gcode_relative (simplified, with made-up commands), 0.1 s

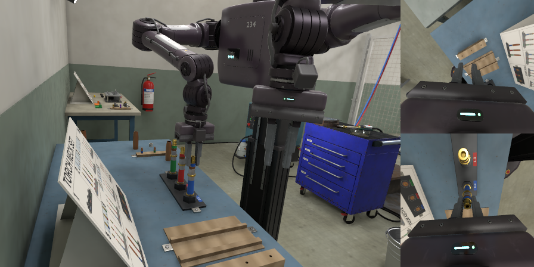R 348 44 141, 0 0 -100, -97 25 0, 19. L 449 400 285, 0 0 -100, 63 -78 0, 20. Base. Camera 837 644 434, -63 -74 -25, -77 63 8

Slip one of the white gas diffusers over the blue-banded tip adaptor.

T1 G91 G1 X-0.1 Y0.0 Z0.0 A0.1 B-0.4 C-2.3 S0.2
